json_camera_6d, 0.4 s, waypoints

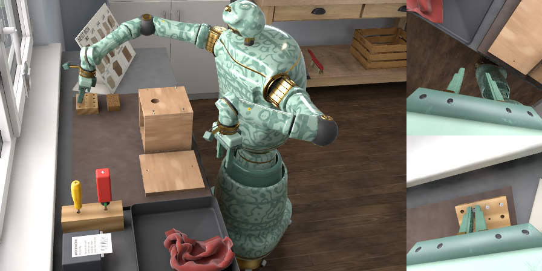R -522 -154 2085, -34 80 50, -21 -58 79, 6. L 70 78 1631, -6 80 59, -49 -54 68, 44. Base. Camera 1215, 6 -80 -59
{"right": {"position": [-0.522, -0.154, 2.085], "rotation": [-0.918, -0.163, -0.361, -0.208, -0.578, 0.789], "gripper": 0.006}, "left": {"position": [0.070, 0.078, 1.631], "rotation": [-0.871, 0.250, -0.424, -0.489, -0.542, 0.683], "gripper": 0.044}, "base": [0.000, 0.000, 0.000]}

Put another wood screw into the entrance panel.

{"right": {"position": [-0.507, -0.189, 2.053], "rotation": [-0.918, -0.163, -0.361, -0.208, -0.578, 0.789], "gripper": 0.000}, "left": {"position": [0.071, 0.078, 1.631], "rotation": [-0.871, 0.250, -0.424, -0.489, -0.543, 0.683], "gripper": 0.044}, "base": [0.000, 0.000, 0.000]}
